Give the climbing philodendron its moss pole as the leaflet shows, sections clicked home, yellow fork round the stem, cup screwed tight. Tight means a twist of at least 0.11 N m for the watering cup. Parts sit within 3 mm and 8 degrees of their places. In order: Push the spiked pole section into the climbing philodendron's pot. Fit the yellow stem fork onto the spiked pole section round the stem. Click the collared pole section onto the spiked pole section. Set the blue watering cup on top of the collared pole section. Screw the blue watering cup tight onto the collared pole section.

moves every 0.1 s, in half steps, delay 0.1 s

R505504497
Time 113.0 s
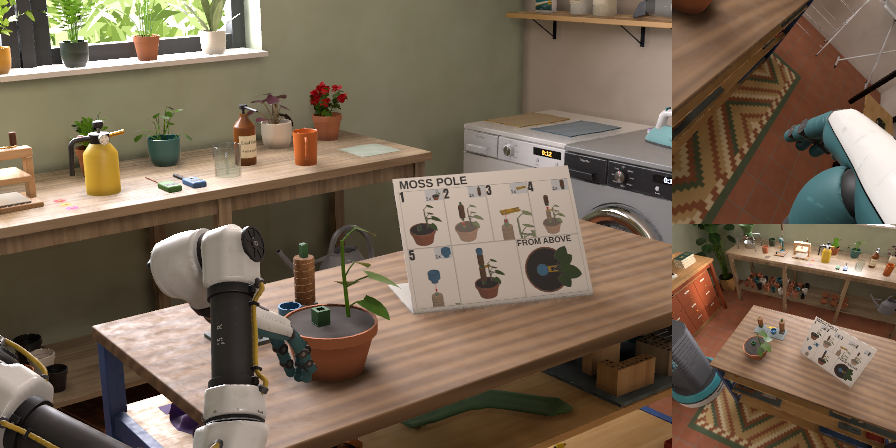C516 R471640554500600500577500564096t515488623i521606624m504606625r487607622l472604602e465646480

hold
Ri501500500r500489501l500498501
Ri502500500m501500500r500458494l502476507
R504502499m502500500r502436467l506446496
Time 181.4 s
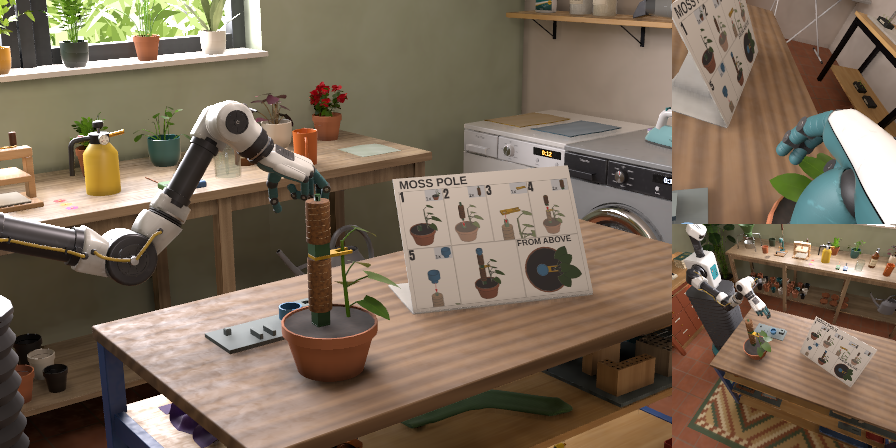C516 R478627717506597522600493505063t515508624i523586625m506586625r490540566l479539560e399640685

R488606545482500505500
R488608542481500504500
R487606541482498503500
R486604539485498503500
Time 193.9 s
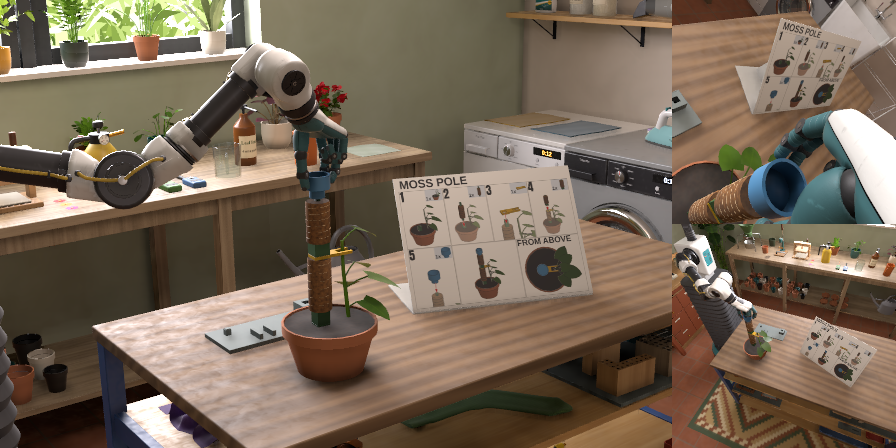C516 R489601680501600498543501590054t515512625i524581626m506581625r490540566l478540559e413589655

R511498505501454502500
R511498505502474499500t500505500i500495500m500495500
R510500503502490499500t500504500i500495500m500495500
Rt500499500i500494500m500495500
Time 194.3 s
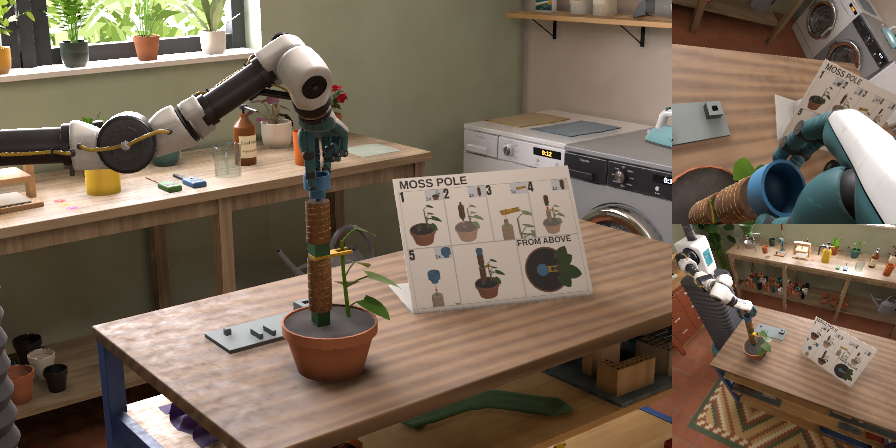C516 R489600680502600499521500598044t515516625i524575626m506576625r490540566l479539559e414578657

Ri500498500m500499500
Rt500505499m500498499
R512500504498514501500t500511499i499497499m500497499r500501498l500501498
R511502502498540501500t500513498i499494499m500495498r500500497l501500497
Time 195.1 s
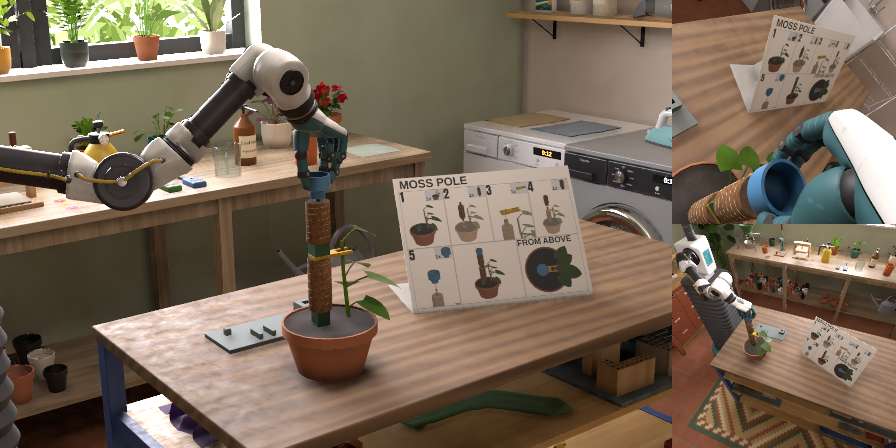C516 R489601680501600499571500570041t515518624i524574625m507575625r490540562l479539556e411598654

R503502505500600500500r500500497l500500498
R505502504502600499500
R504502502502600499500r500501497l500501498
R504502502500598500500
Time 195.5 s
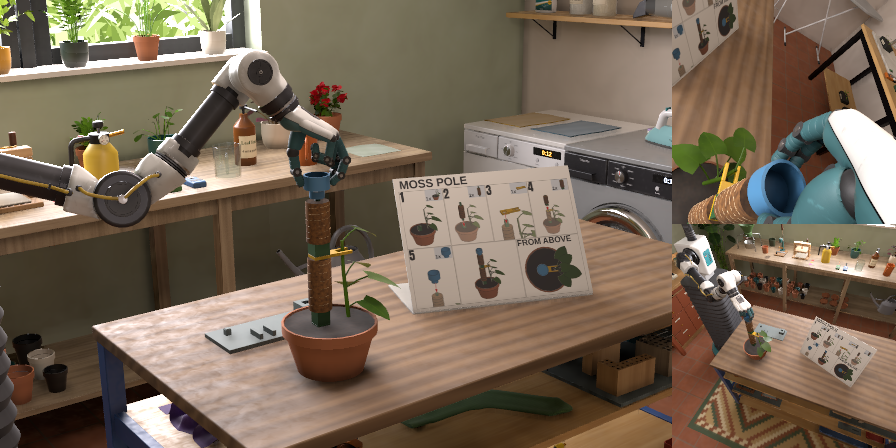C516 R489601680501600500600499505041t515517624i524573626m507574625r491540559l479540553e407604664

R504502502498600501500
R504502502497600500500t502512499r499501498l500501499
R505502504499596498500
R505502504499586498500
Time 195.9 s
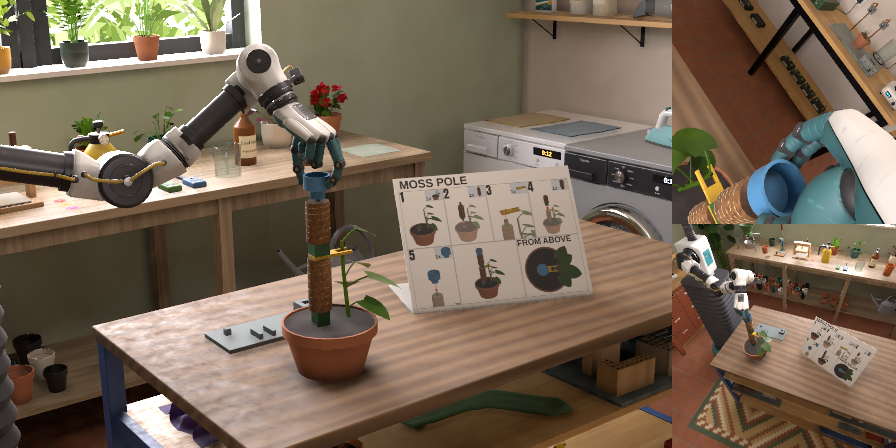C516 R489601679501600499583499444041t515517624i524573626m507574625r490541557l479541552e406598675

R508500504499576498500t501510499i499495499m499495499r500501499l500501499
R509500506499552498500t500504500i500498500m500498500r500501500l501500500
Rt500499500i500501500m500501500r500500501l500500501
R506502505500482500500t500497500i500503500m501503500r500499501l500499501
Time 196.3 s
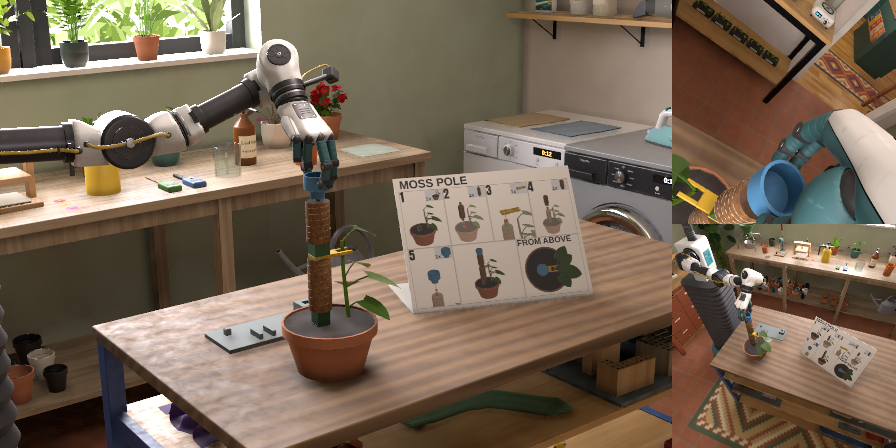C516 R489601679501600499549498413043t515516625i524573626m506574625r490542556l479541551e406582682

R503502505498448501500t500496500i500505500m500505500
R503504505498430501500t500495500i500508500m500507500r500500502l500500502
R503504505500412503500i500506500m500504500r500500502l500500502
R503502505500398503500t500500499i499503500m500502500r500499506l501499505
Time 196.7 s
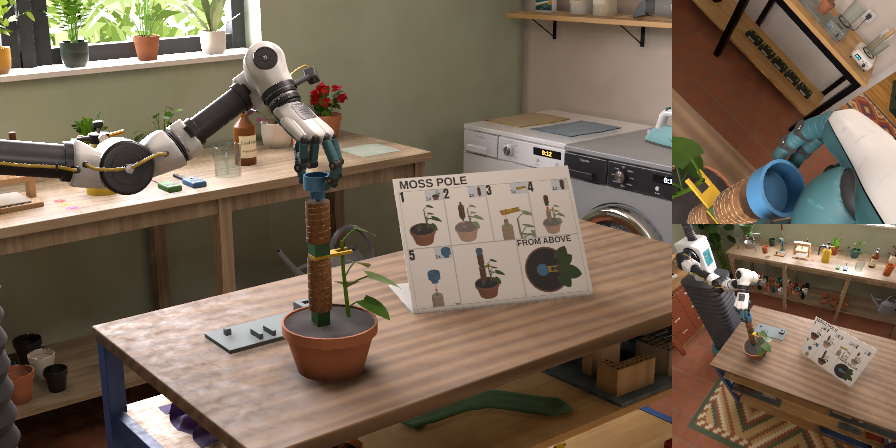C516 R489601679500600499584499446055t515511625i524581626m507581625r490541559l478541553e406597676

R503500505498392501500r500500504
R505500507500390500500t500502500r500500503l500500503
R505500507501390502500r500500502l500500502
R503500508501390502500r500500502
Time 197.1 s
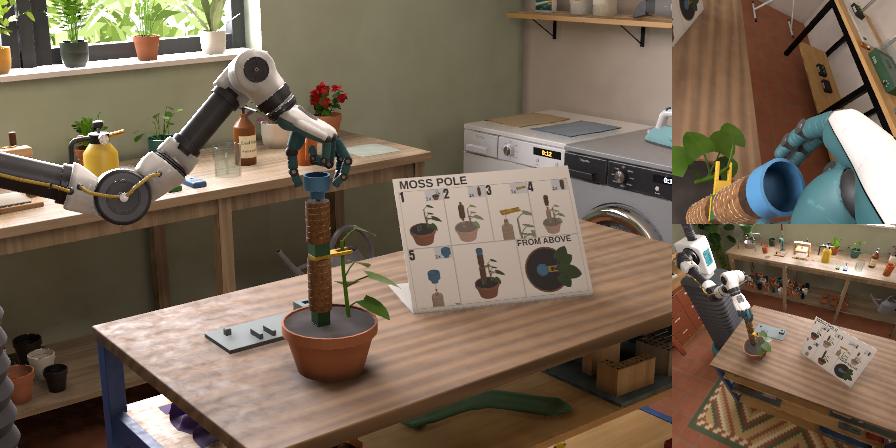C516 R489601679501600498597500523054t515513624i523581626m507581625r490541563l478540558e408603661

R505500507501390502500r500500502
R506500505501394502500r500500502l500500501
R508500504501408502500
R511498505501420502500t500501500i500499500m500499500l501499501
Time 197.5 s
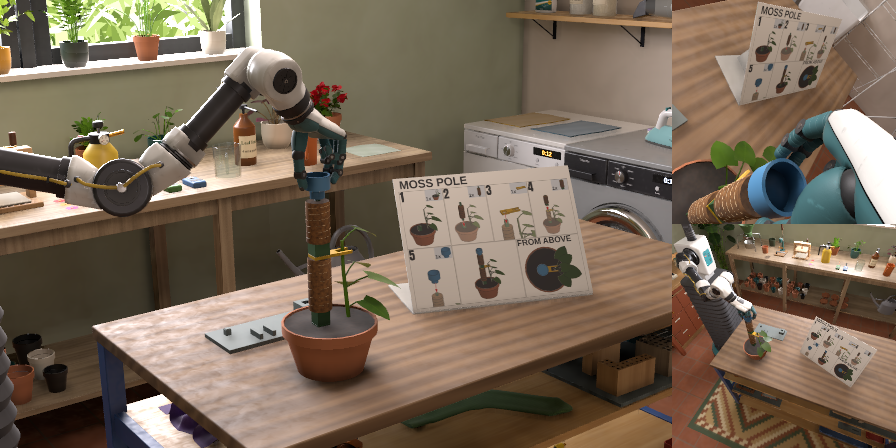C516 R489601680501600498554501584053t515513625i523581626m507581625r490541566l478540559e412593654

R511498505501438502500t500505500i500495500m500495500
R511500505503456500500
R510500503503476500500t500505500i500495500m500495500
R510500503500492500500t500499500i500494500m500495500
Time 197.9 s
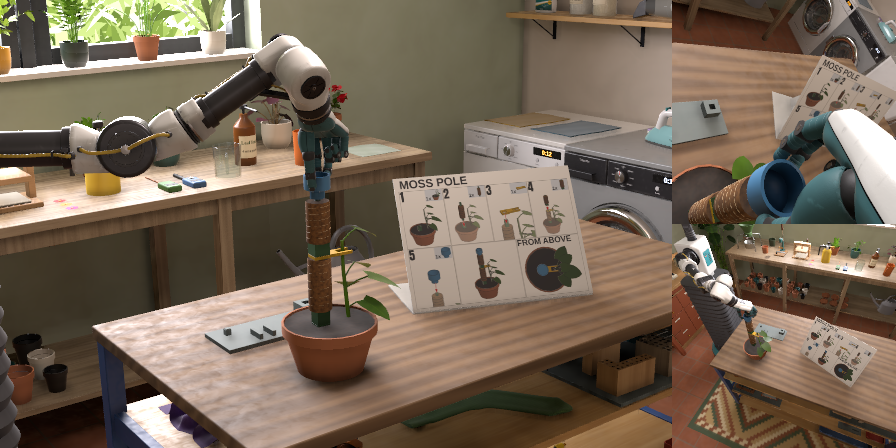C516 R489601680501600499522500598045t515516625i523577626m507576625r490540566l479539560e414578657

Ri500494500m500498500
R512500506500500500500t500501500i500498500m500499500
R512500504t500507499i500497499m500498499r500500499l500500499
Rt500512498i500496498m500496498r500500497l500500497
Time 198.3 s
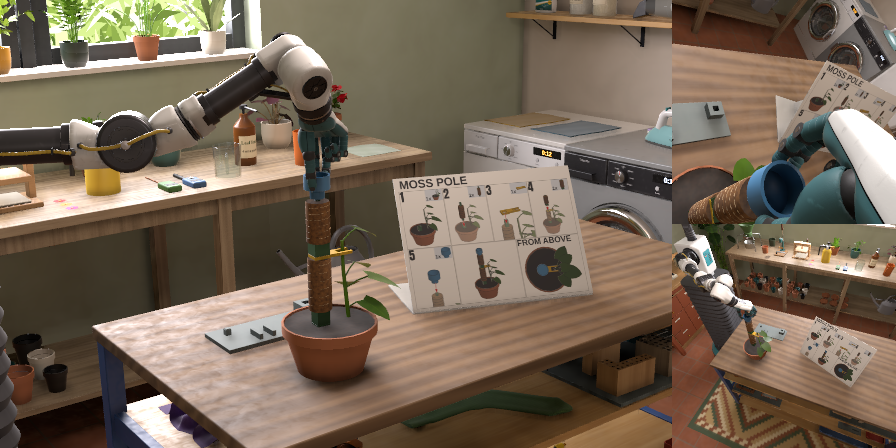C516 R489601680501600499521501598044t515516625i524574626m507575625r490540566l479539560e414578657

Rt500513498i500494498m500495498
Rm500494499r500500497
Ri499492499r500500497l501501497
R511498505
Ri499493499r500500497
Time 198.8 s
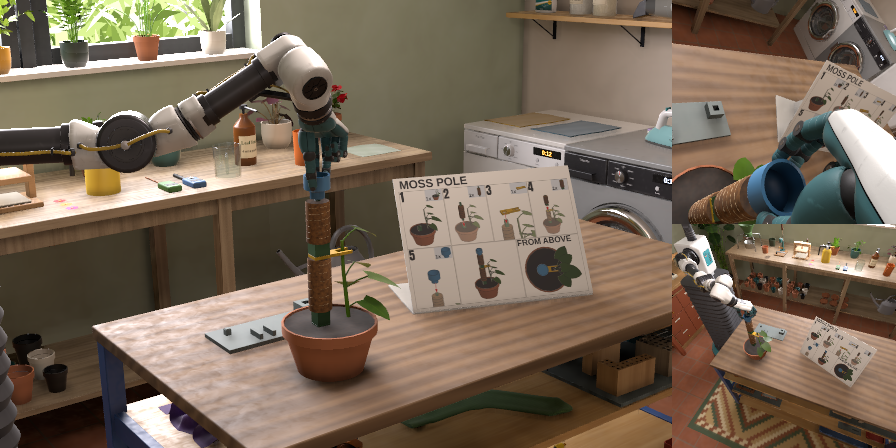C516 R489601680501600499521501598042t515518624i524574625m507575625r490540562l479539555e414578657

Rr500500497l500500498
hold
Rr500501497l500500498
R511498505500506500500
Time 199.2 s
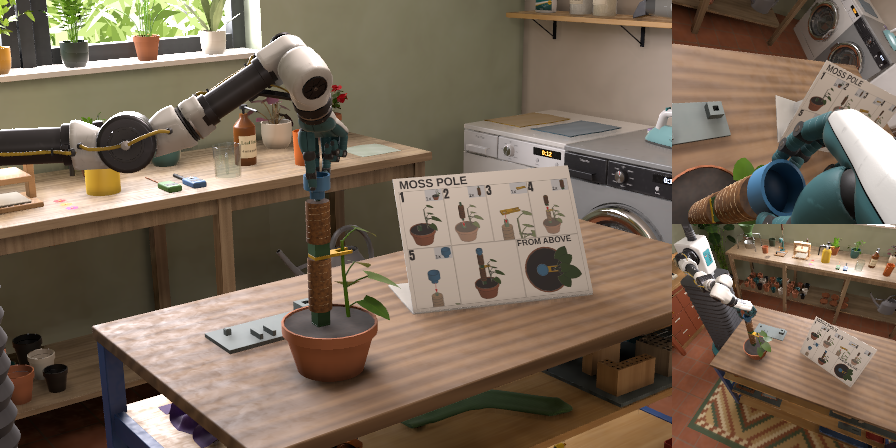C516 R489601680501600499521501598042t515517624i524574625m507575625r490540559l479540553e414578657

R510498503500528500500
R507498503500550500500r499501499l500501499
R505500504500570500500
R504500502500586500500
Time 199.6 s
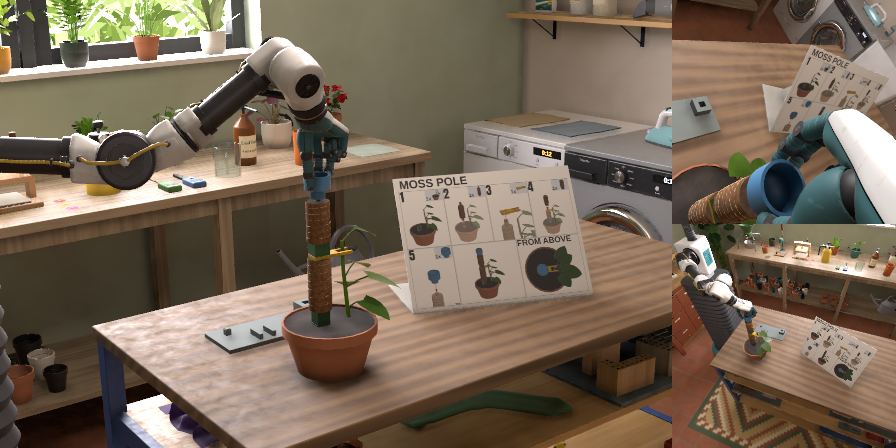C516 R489601680501600498545501589042t515518624i524574625m507575625r490541557l479540552e413592654

R502500503502594499500t501512498m499494498r500502499l500501499
R503500505502596499500
R503500505500598500500
R502500503500598500500
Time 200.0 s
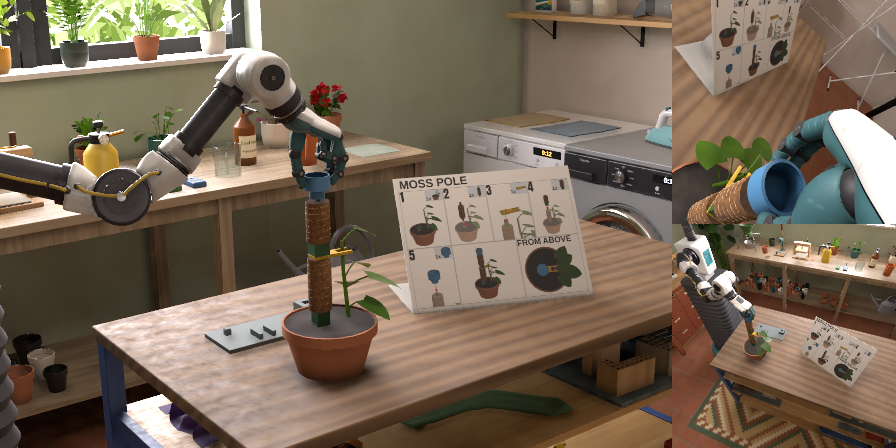C516 R489601680501600499592500540041t515518624i524574625m506575625r490543556l478542551e409603659

R502500503500600500500
R504500502500600500500
R504500502499600498500
R504500502499598498500
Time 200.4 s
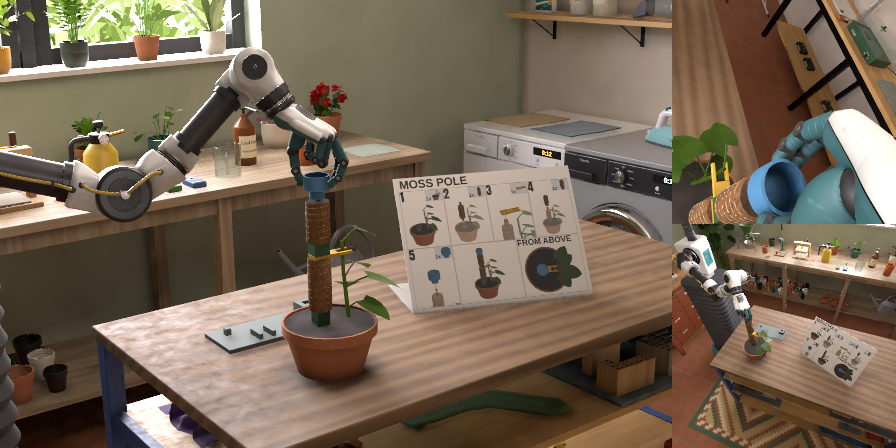C516 R489601679500600499595499469041t515518624i524574625m506575625r490543556l478542551e406600673

R505500504499594498500
R506498505499586498500
R508498504499564498500t500506499i499496499m500497499
R508498504500534500500t500501500i500501500m500501500
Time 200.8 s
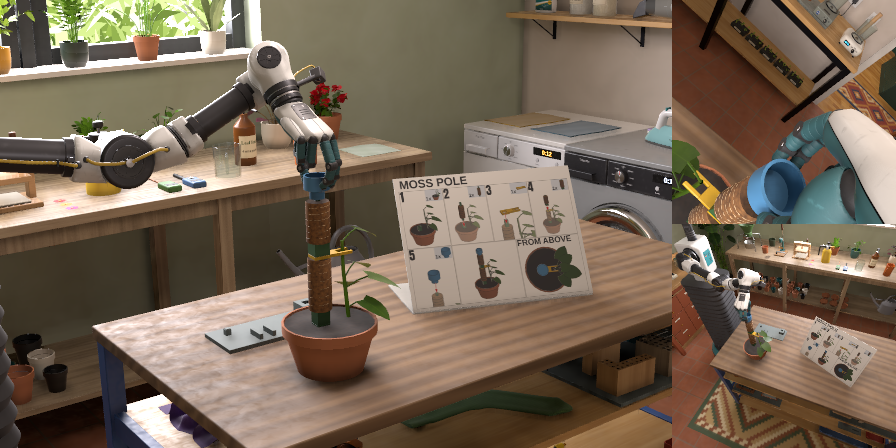C516 R489601679501600499561499421041t515518624i524574625m506574625r490543556l478542551e406588681

R506498505500498500500t500498500i500503500m500502500
R503500505500460500500t500496500i500505500m500505500
R503504505498438501500t500495500i500506500m500506500r500499502l500499501
R503504505498418501500r500496504l501498505
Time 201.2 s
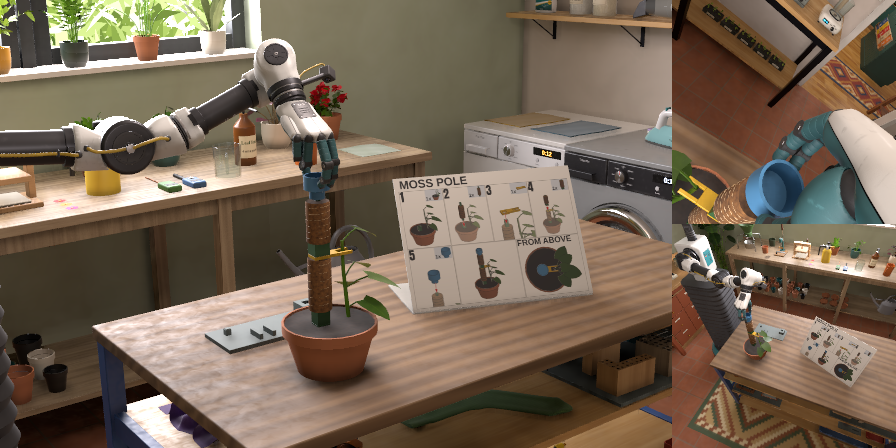C516 R489600679501600499560499420047t515515624i524577625m506577625r490543556l478542551e406587681

R503504505500402503500t500499500r500499505l500499504
R503502505498392501500r500499503l501498504
R503500505498392501500r500501504l500499504
R505500507500390503500l501499504
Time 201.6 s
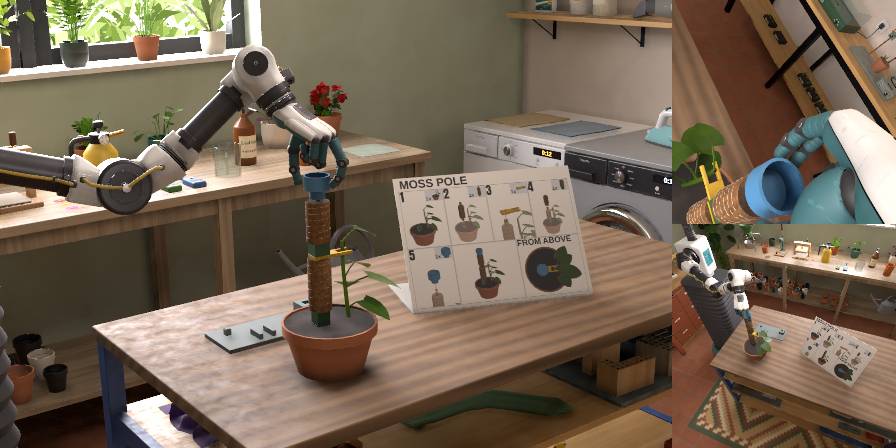C516 R489601679501600498599499485054t515512624i524581625m506581625r490541561l478539555e407603667

R503502508501390502500r500501503l500501503
R505502507501390502500r500500502l501500502
R505500507501392502500l500500501
R506498505502398503500r500499501
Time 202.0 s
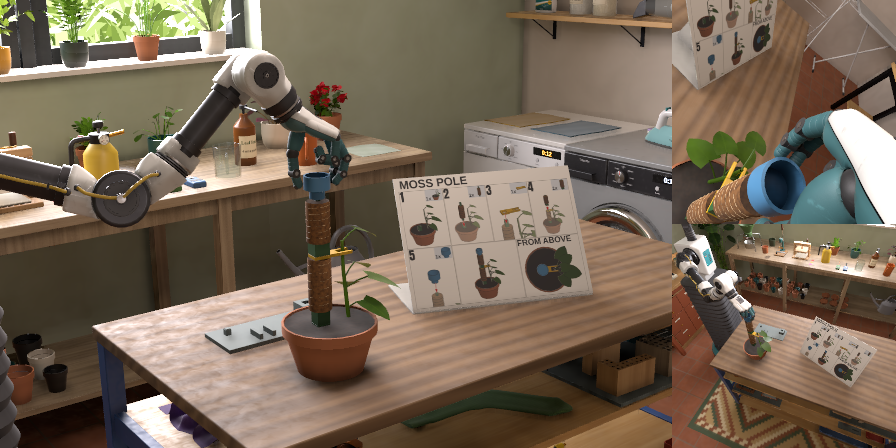C516 R488601679501600497585500553054t515512624i524581625m506581625r490542564l479539559e410602656

R511500505502410503500r500499501
R511500505503428500500t500505500i500495500m500495500r500499501
R511500505503450500500
R511500505500472500500t500505500i500495500
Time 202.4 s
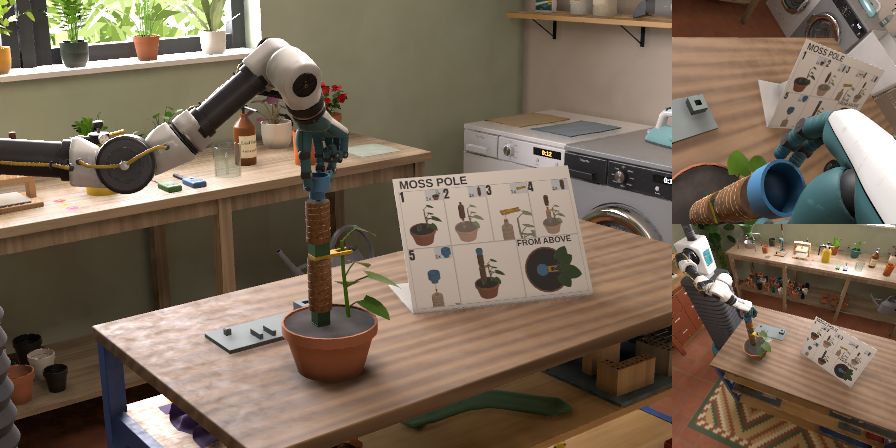C516 R489601680501600499533501594052t515513624i524580625m506581625r490541565l478539559e414585656

R511500505500488500500t500504500i500495500m501496500
R511500505t500499500i500495500m501496500
Ri499495500m500499500
Rt500504500i499499500
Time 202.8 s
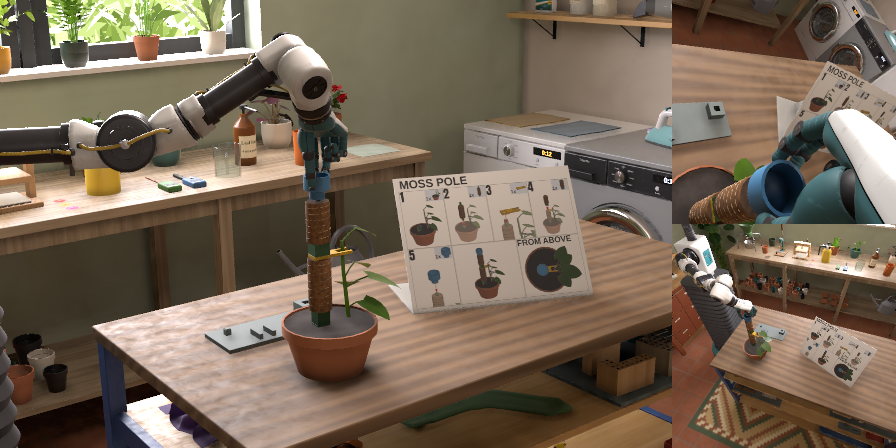C516 R488600680501600499520501598044t515516625i524574626m507575625r490540566l478539560e414578657

R511500502500512500500t500510499i499498499m500498499r500500498l501501498
R511500502500536500500t500514498i499496499m500495499r500500497
R508502504500560500500t500512498l501500497
R505502504500578500500t500512498i499493499m500493499r500500497l500500498
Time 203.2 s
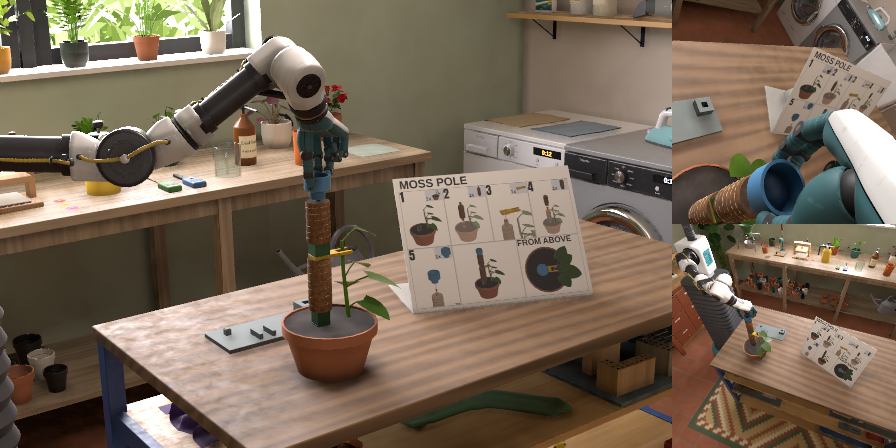C516 R489600680501600498543501590042t516518624i524575625m506576625r490540563l479540557e413589655

R505502504502590499500t500511498r500500497l500500498
R505502504502596499500l500500498
R505502504502600499500r500500497l501501498
R505502504500600500500
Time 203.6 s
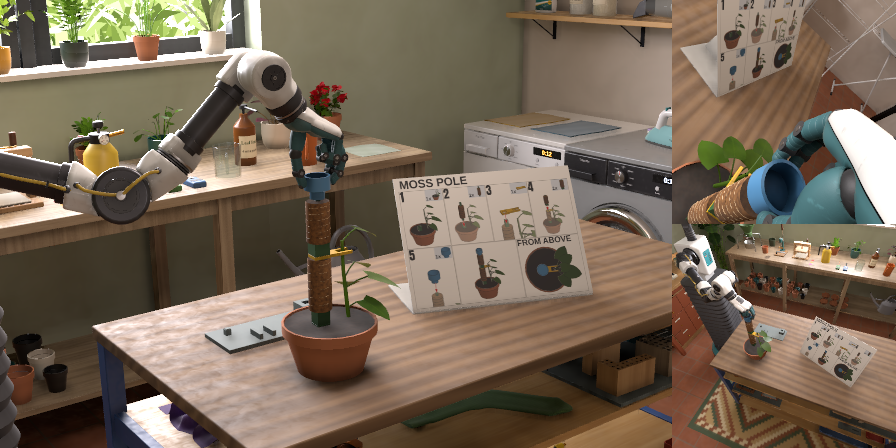C516 R489601680501600499586500550042t515518624i524574625m507575625r490540561l479540555e410601655

R505502504500600500500r500501497l500501498
R504502502500600500500
R504502502500598500500
R504502502500600500500r499501498l500501498
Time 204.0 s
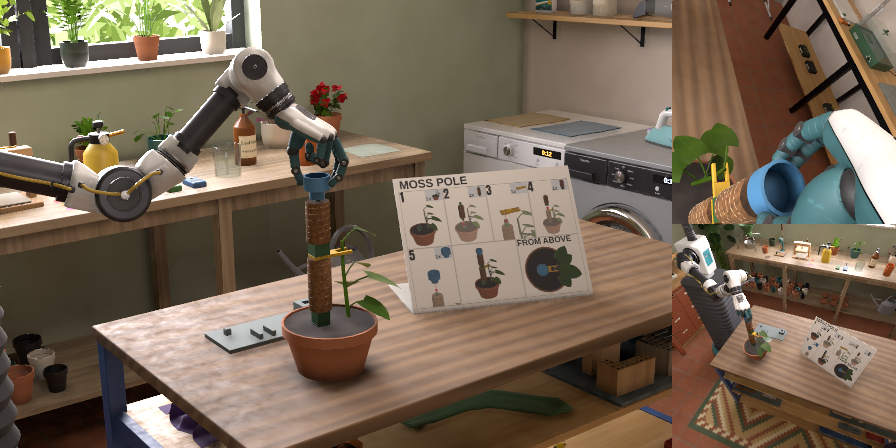C516 R489601680500600500596500470042t515518624i524574625m507575625r490541558l479541553e406601671

R504502502499598498500
R505502504499588498500
R508502504499576498500t500510498i500495499m499495498r500501500
R508500504499552498500t500504500i500498500m500498500
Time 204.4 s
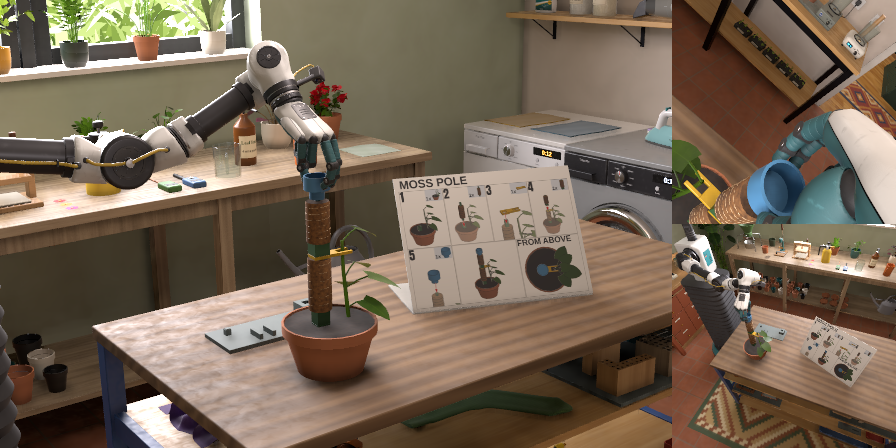C516 R489601679501600499558499419042t515517624i524574625m506575625r490542556l478542551e406586681

R508500504500524500500t500499500i500501500m500501500r500500501
R506502505498486501500t500498500i500503500m501503500r500499500
R503502505498452501500t500496500i500505500m500505500
R503504505498432501500t500496500i500506500m500506500r500499502l500500502
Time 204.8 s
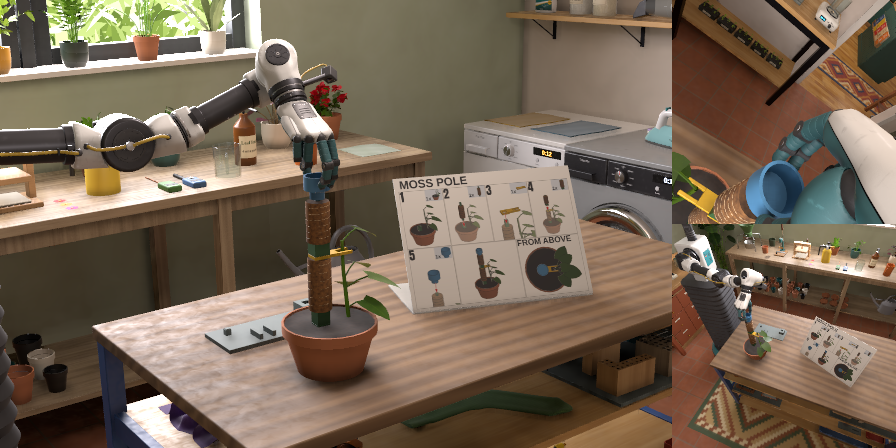C516 R489601679501600499563499422047t516515624i524576625m507577625r490541556l478542551e406589681

R503502505498416501500r500499506l500499503
R503502505500400503500t500499500m500502500r500499506l501498506
R503502505500390503500
R505502507500390500500r500500502l500500503
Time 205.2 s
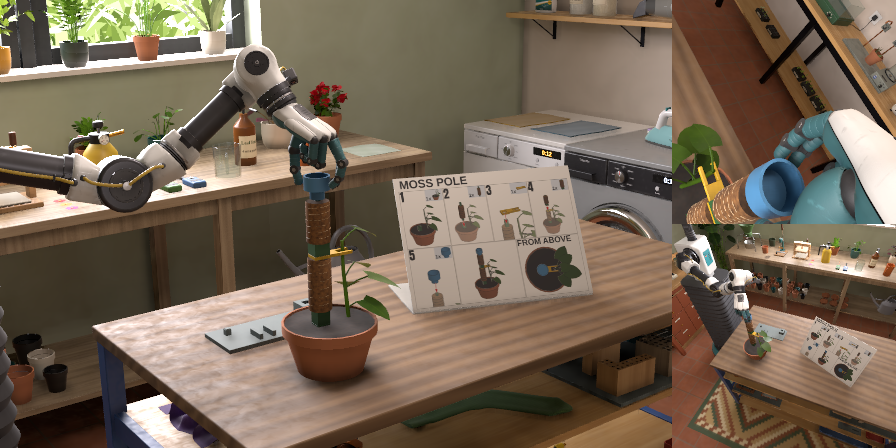C516 R489601679500600498598500481054t515512624i524581625m507581625r490540562l479540556e407602669

R505500507500390500500r500500502l500500502
R505500507501392502500r500500502l500500502
R505500507502390503500r500500502l501499502
R505500507502394503500r500500502l500499501
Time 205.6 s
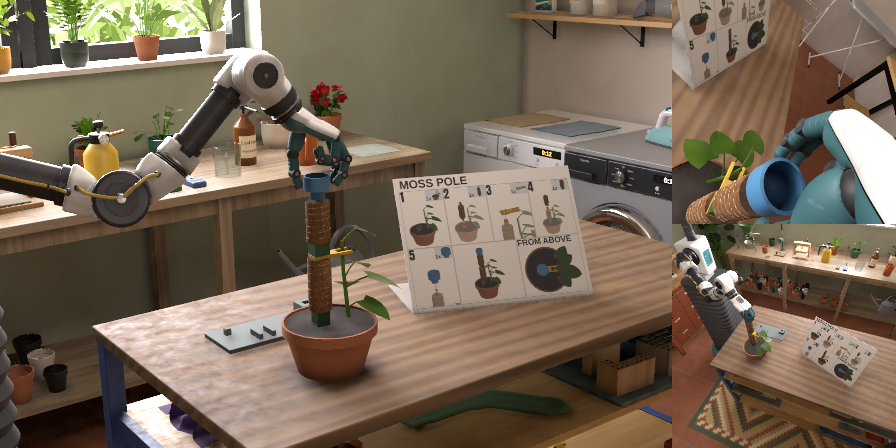C516 R489601679501600498581501558054t515512624i524581625m507581625r490540565l479540559e410601655

R506498505501406502500
R511498505501420502500
R511498505503434500500t500505500i500495500m500495500
R511500505503454500500
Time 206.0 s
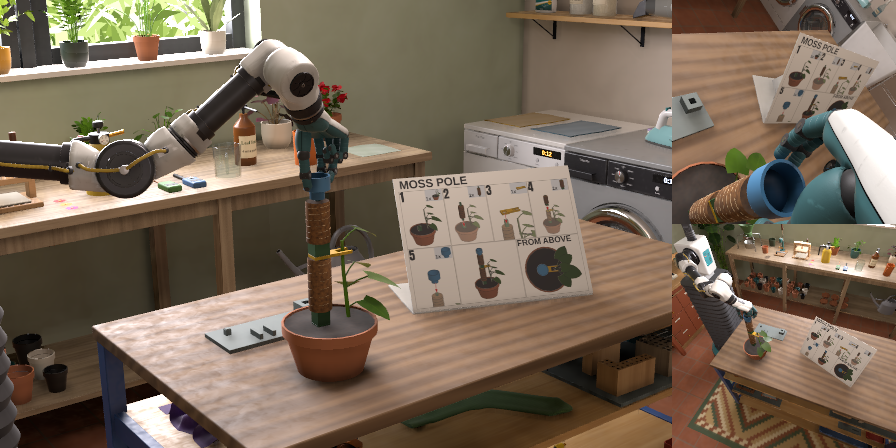C516 R489601680501600499533501595053t515513624i524580625m507581625r490540566l478539559e414584656

R510500503500474500500t500505500i500495500m500495500
Rt499504500i500495500m500495500
Rt499499500i500495500m500495500
Rt499500500i500499500m500499500
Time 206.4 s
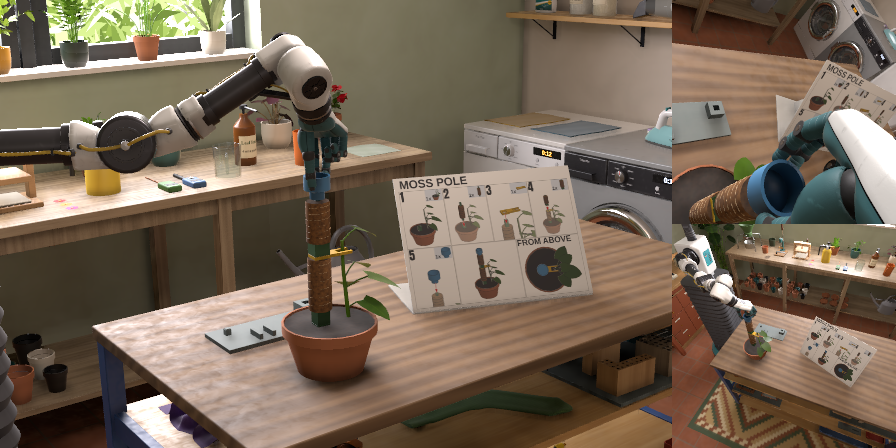C516 R489601680501600499521501598044t515516625i524574626m507575626r490540566l478539559e414578657

Rt500505499i499498499m500498499r500500499
R511502502500514500500t501511498i499497499m500497498r500500497l501501498
R511502502500540500500t501513498i499495499m500495498
R508502504500562500500r500500497l501501497
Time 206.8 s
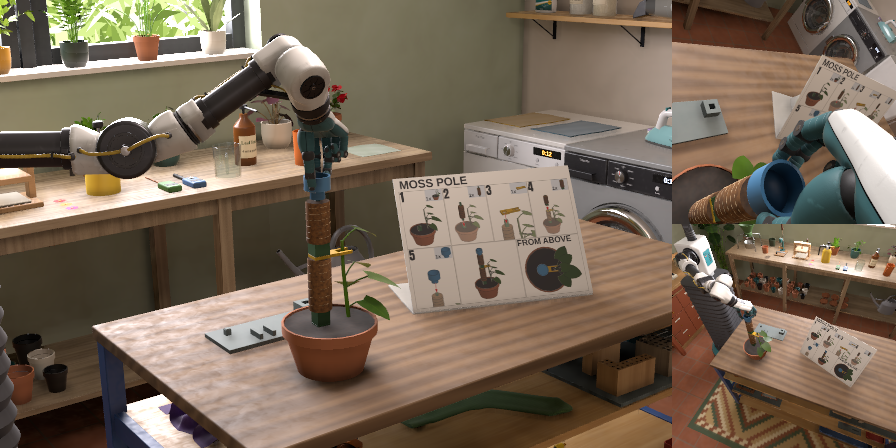C516 R489601680501600498534501594042t516518624i524575625m507575625r490540564l479540558e414585655

R505502504502580499500i499493499m499494499r500500497
R505502504502590499500r500500497l500500498
R505502504502596499500r500500497l500500498
R505502504500598500500r500500497l500500498
